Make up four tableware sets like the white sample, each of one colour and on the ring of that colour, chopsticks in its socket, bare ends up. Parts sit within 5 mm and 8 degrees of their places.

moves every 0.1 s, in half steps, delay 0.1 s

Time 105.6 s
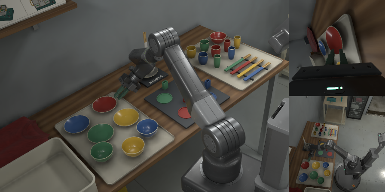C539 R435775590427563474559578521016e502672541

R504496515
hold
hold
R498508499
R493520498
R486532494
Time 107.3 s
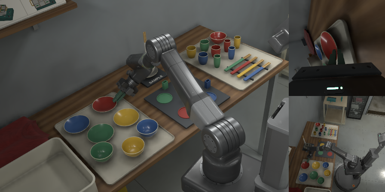C539 R430783590427563474559578522004e498679543

hold
R501500498
R501486498
R504470499
R512452497
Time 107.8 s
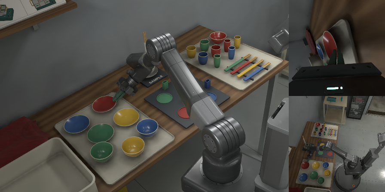C539 R430780590427563474559578521002e499677542

R525438491500500500500
R555448483499500502500
R585468477499500504500
R598484473497500505500
R602492472497500505500
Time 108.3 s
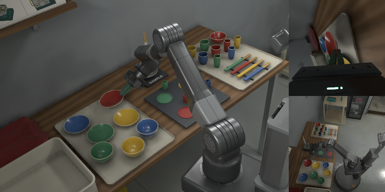C539 R450770585425561474557579520002e510664539

R604496471499498504500
R604494471499498504500
R604496471497500505500
R604496471497500505500
R604496471497498505500
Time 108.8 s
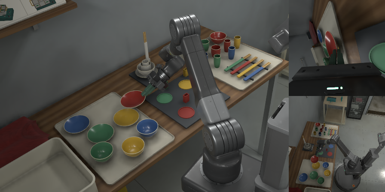C539 R475769578423557473554582519002e526658540

R604496471499498504500
R604496471499500504500
R604496469497500505500
R602496470497500505500
R602496472499500504500
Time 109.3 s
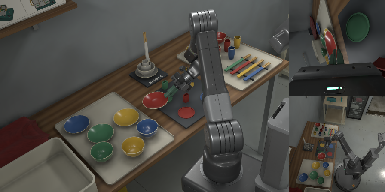C539 R504768571420553472550585518002e543655540

R604496471499498504500
R604498471499498504500
R598502473497500503500
R587508476497500503500
R559516482
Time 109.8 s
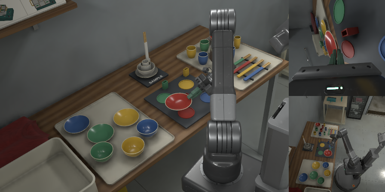C539 R531769564418550471547587517002e561656540

R530524490
R509516495
hold
hold
hold
hold
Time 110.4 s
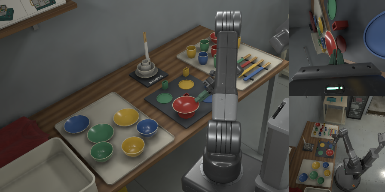C539 R535772563418550470547587517002e563659542

R500500500
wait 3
R499508496502500501500
R500520494505500503500
R501530496
R501532498502500501500
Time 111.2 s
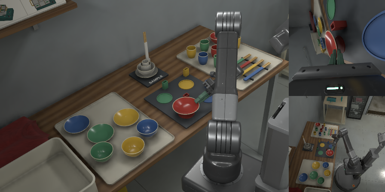C539 R535775562418549471546587518002e565662544

R499526498
R499516498
hold
R499502498
hold
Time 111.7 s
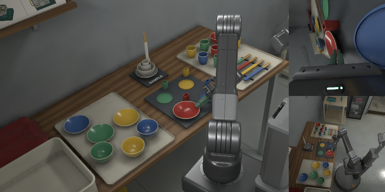C539 R535781562418549472545587519002e565665546

hold
R499498498500500500511
hold
hold
hold
R502498499
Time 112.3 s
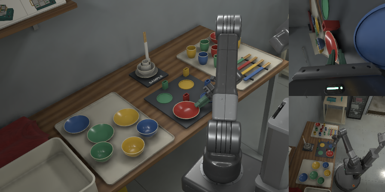C539 R535780562418549472545587519013e565665546

R513492503
R522482506
R521466507500502500500
R503456503501502498503
R462456496501506496500
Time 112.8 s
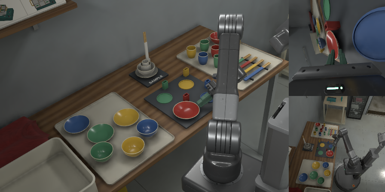C539 R539775564417549472546587518013e566661542

R423466490501510496500
R401480488500514494500
R395492488500514494500
R392502486500516494500
R391508489500516494500
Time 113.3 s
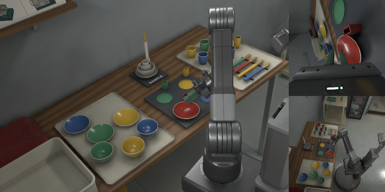C539 R513770561418554483553584513016e551651536

R391510489500516492500
R393510488500516492500
R393510488500516494500
R395512488500516494500
R397510489502514493500
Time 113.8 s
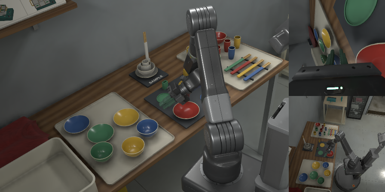C539 R486773559420559493559580505016e531648532

R406508489502512493500
R427506491501510496500
R453504494
R478500496500502500500
hold
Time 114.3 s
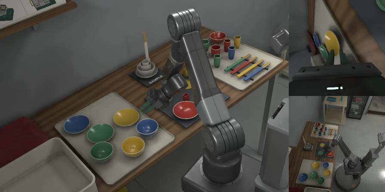C539 R467775557422563500563578500016e520648528

R501498498
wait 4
R501498498
hold
hold
R497508497
R493518496
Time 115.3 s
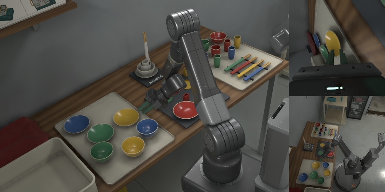C539 R467775557422563500563578500016e520648529

R484530496500502500500
R477536498
R477528498
R481516499
R491506496
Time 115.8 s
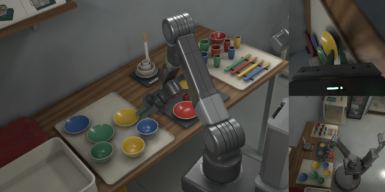C539 R461783557422563501563578500016e515655533

R497502497
hold
R502498499500500500484
hold
R499498498
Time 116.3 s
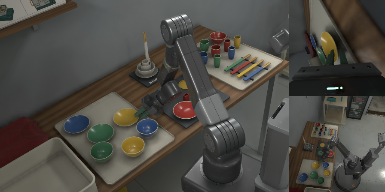C539 R461783557422563501563578500006e514655534

hold
R501500498
R501486498
R503468497
R513456503501504498500
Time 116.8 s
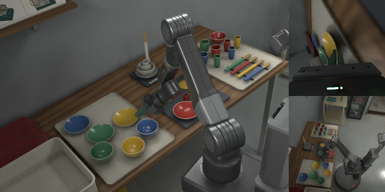C539 R461780557422563501563578499002e515652531

R527452515502510501500
R555460535503518503500
R580472550502524506500
R593480557502530508500
R596484561504532505500
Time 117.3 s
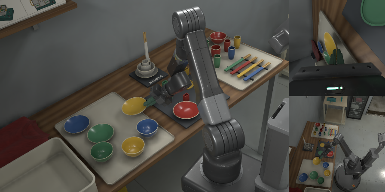C539 R477771567422560516559580489002e529646529

R598484560504534505500
R598482560504536507500
R598482560504536507500
R598484560504534505500
R598484560504534505500
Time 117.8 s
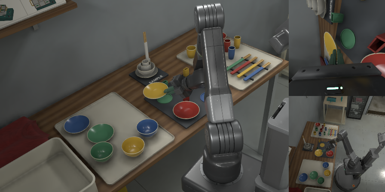C539 R507767586429555545548584473002e547645530

R598484560504534507500
R599488560504534505500
R599494558502532506500
R589508552504528505500
R574524542503524503500
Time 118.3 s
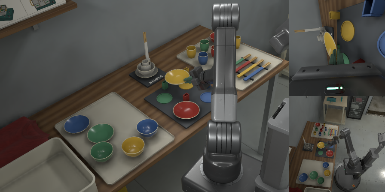C539 R530766600441550563535586464002e561647531

R544532525
R517532510501504502500
R502520501
hold
hold
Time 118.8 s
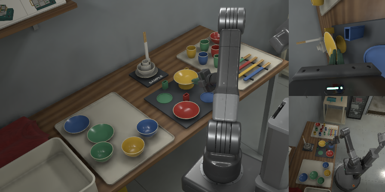C539 R537772604444549567531587462002e565653536

hold
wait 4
R500510500498500501500
R500522500496500501500
R500530500496500501500
R499530498496500501500
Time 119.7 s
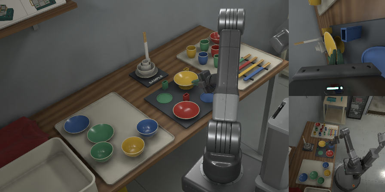C539 R537776604444551566531586460002e566656539

R499524498
R499516498
hold
hold
hold
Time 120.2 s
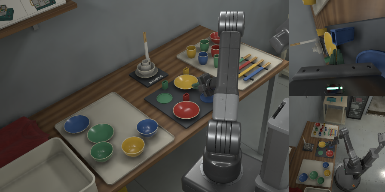C539 R537780604444551565531586459002e567659541

R499500498500500500511
hold
hold
hold
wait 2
R504494493
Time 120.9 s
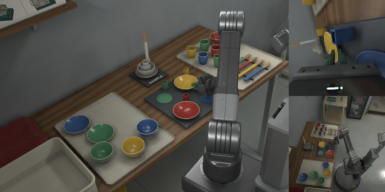C539 R537780605444551565531586459013e567659541

R514486482
R514472475
R507456471501496498500
R479452468501488498503
R442454464499480498500
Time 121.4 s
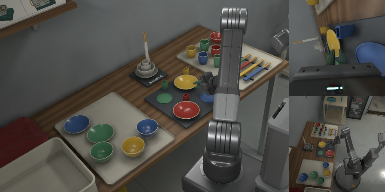C539 R536771597441552562534586461013e566651534

R414466459499474496500
R402480452499470496500
R400492447499468496500
R402498444501468496500
R403500442501468496500
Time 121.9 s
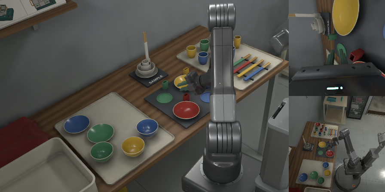C539 R509768584428555543547584472016e552645530

R402502440499466498500
R402502440499466498500
R405502441499466496500
R405502441501466496500
R405502441501466496500
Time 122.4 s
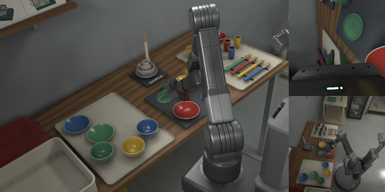C539 R486769570421557521556582487016e535645529

R407502441499466496500
R407502441499466496500
R406502439499466496500
R409502440501468496500
R409500440501468496500
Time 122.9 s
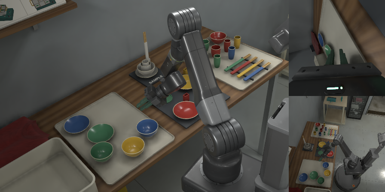C539 R460770554421561496560580505016e517646525

R409500440499468496500
R412504443499470498500
R417510446499474498500
R436516457499480498500
R462522475499488498500
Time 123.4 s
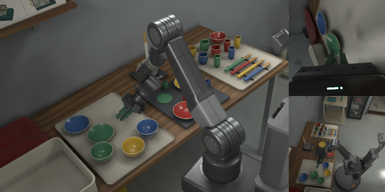C539 R437772540426563476560578520016e501649520

R485520490500496500500
R497508497
hold
hold
hold
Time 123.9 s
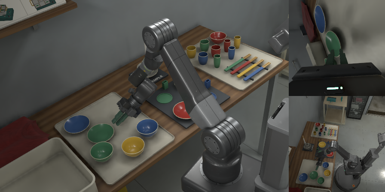C539 R435775539427563474559578521016e498652521

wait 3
R502500499
hold
hold
R501498498
R501500498
R499508496
R493518496
R485528492
R478534489500498500500
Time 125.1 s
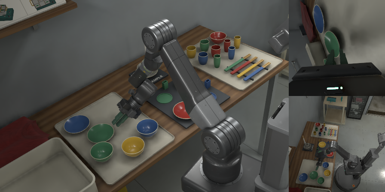C539 R434778539427563474559578521016e496655522

R478530489
R483518492
R492506494
hold
hold
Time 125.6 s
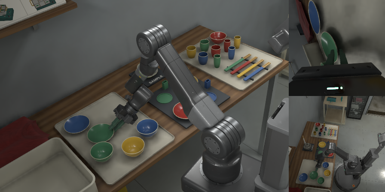C539 R430783537427563474559578522016e492658523

R500500500500500500484
hold
R501498498
hold
hold
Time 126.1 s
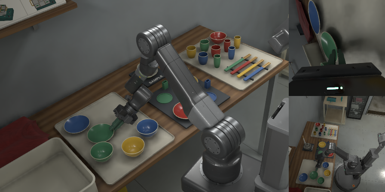C539 R430783537427563474559578522004e492658523

R502502499
R502500499
R502488499
R504472501501502498500
R512452505
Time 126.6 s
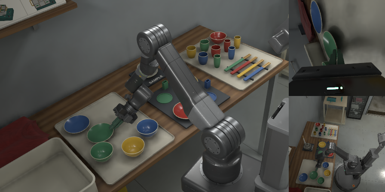C539 R430780537426562474559578521002e493656522

R520440511500502500500
R545450529499506502500
R572468544499508504500
R586482555500510506500
R588490557500512506500
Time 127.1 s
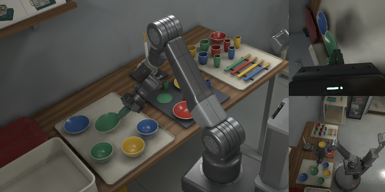C539 R444770546424561478558579518002e506648522

R590496556500512506500
R590496556500512506500
R588496557499512504500
R588496557499512504500
R590496556500512506500
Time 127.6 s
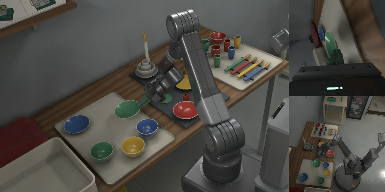C539 R471769564418556487555583510002e523649531

R590496556500512506500
R588496557500512506500
R588496557500510506500
R590498556499510504500
R588496557499512504500
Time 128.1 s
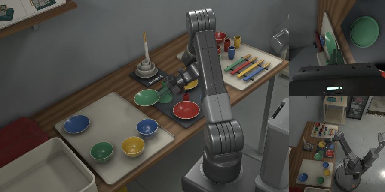C539 R496768580415552496552586504002e540653538

R583500554499512504500
R575508546499508504500
R552516531501506504500
R527522515
R507514504
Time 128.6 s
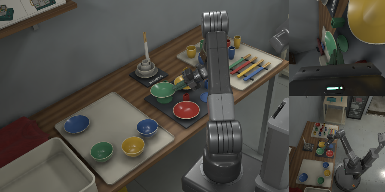C539 R510771589413549501549587500002e552660544

hold
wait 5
R499498496
hold
hold
hold
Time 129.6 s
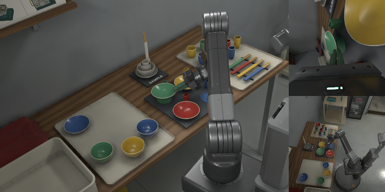C539 R510772589413549501549587500002e552660544

R501508496
R500518494504500501500
R501528496
R499532498
R499526498
R499516498502500499500
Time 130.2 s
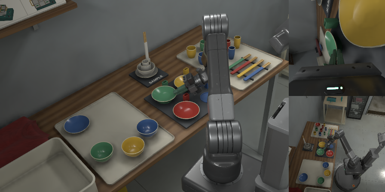C539 R510779589413549502549587502002e552665548

hold
R501500498
hold
hold
R499498498500500500511
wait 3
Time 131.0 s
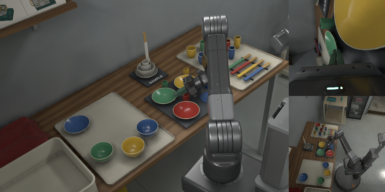C539 R510780589413549502549587502002e552666548

hold
hold
R503496497
R513490496
R526480497
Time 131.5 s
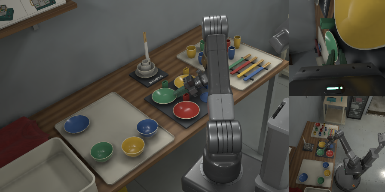C539 R511780589413549502549587502013e553665548

R522466496500498500500
R502454493500496500503
R461450486501492498500
R424456480501486496500
R400468478501482496500
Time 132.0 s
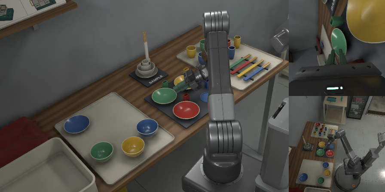C539 R503768586414551495551586507013e548657542

R394480477501482496500
R392490476501482496500
R391494474501482496500
R391496474501482496500
R393496473501480496500
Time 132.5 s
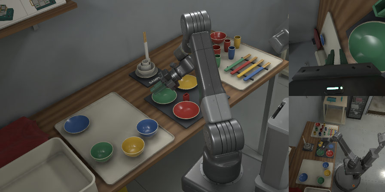C539 R473766580419555481553583516016e529655538

R393496473501480498500
R393496473501482498500
R393496473501482496500
R393496473501480496500
R394496475501480496500
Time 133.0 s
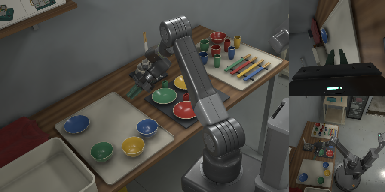C539 R447766574425558468552581526016e510659535

R394496475501480496500
R393496473501482496500
R393498473501482496500
R396500475501482498500
R398506476501484498500
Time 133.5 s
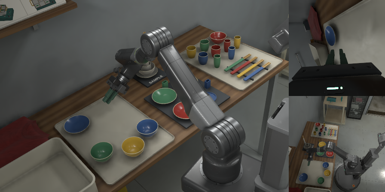C539 R418766567435561455550579535016e491668531

R405518479501486498500
R420532481501488498500
R453540488
R482536495500498500500
R498520499
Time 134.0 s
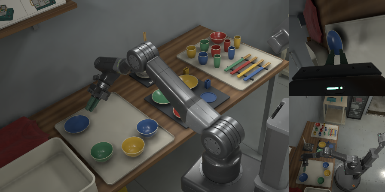C539 R400774564440563450549578540016e480681531

hold
hold
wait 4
R504498499
hold
hold
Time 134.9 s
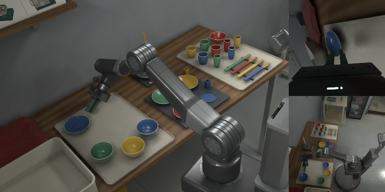C539 R401775564440563450548578540016e480682531

R499498498
hold
R499504496
R498514494
R492524492
R484534488502500499500
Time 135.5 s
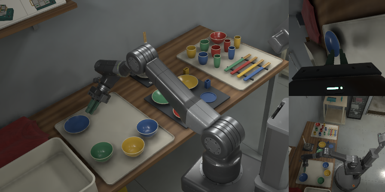C539 R399779563440563450548578540016e478684531

R483532484
R485522483
R490512488
hold
R499498498
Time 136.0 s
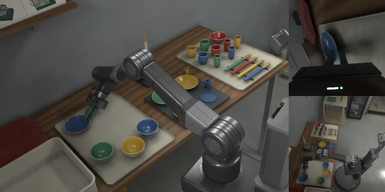C539 R396784560441563451549577541016e476687530

R500498500500500500484
hold
R501498498
hold
hold
hold
